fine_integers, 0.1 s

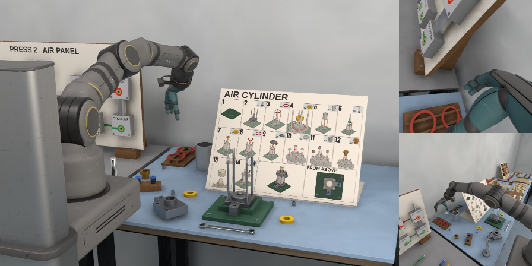R 685 31 966, 0 0 -100, 76 65 0, 75, tips 12 -5 105, 17 83 105, 4 83 105. Base. Camera -976 -688 1414, 90 34 -27, 35 -94 -2
68512,3113,96562,-13208,-28501,11,7512,1225,-457,10477,1735,8333,10528,375,8296,10542,0,0,0

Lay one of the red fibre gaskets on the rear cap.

68604,3042,90346,-13204,-28525,29,7482,1221,-399,10491,1728,8341,10523,378,8290,10542,-8,-3,0
